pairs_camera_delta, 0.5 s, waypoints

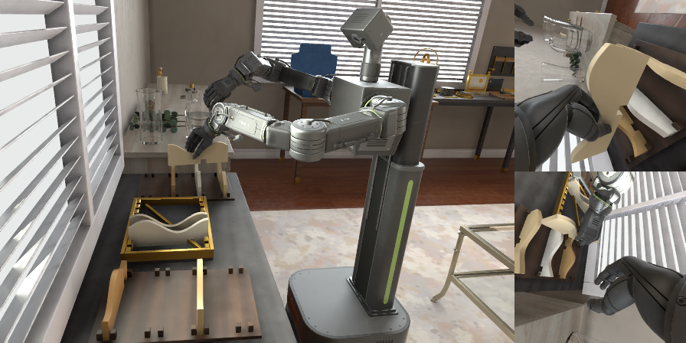R -158 -238 1429, -56 64 53, -48 28 -83, 26, tips 13 20 105, 18 59 106, 4 58 105, -10 59 103, -23 61 92. L -207 -55 1307, -56 82 12, 27 32 -91, 7, tips 12 -26 105, 17 -46 106, 3 -46 105, -11 -44 102, -23 -42 92. Base. Camera 1331, 6 -93 -36

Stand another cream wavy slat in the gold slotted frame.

R: position x=-1 y=+1 z=-1 rotation rx=+0.1 ry=+0.0 rz=+0.0 grip=+1 thumb thumb_x=+0 thumb_y=+0 thumb_z=+0 ring ring_x=+0 ring_y=+0 ring_z=+0 little little_x=+0 little_y=-1 little_z=+0 | L: position x=-1 y=+1 z=-1 rotation rx=+0.2 ry=+0.0 rz=+0.0 grip=-7 thumb thumb_x=+0 thumb_y=-16 thumb_z=-5 index index_x=+0 index_y=+13 index_z=-5 middle middle_x=+0 middle_y=+1 middle_z=+0 ring ring_x=+1 ring_y=+2 ring_z=-1 | base forward=+23 left=+114 turn_left=-3.0
